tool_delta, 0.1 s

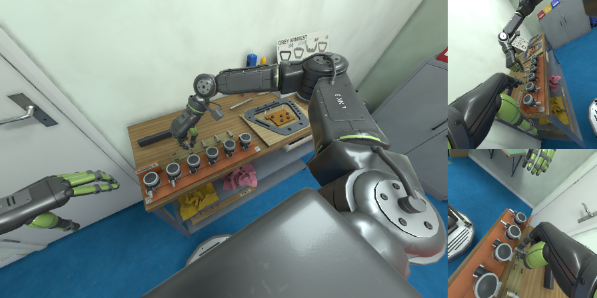R -129 427 346, 2 100 -1, -87 1 -49, 0, tips 15 35 124, 16 56 126, 6 44 65, -10 41 58, -21 40 52. L -303 356 110, 20 95 23, -61 31 -73, 96, tips 15 12 123, 21 -106 124, 4 -106 125, -13 -107 122, -28 -104 102. Base. Head -30 52. Camera 553, 0 79 61, 100 0 0

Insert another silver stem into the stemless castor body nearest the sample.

R546509504500501500501t501511497i502488496m500501497r500501498l500501499 L500500500 B500500500
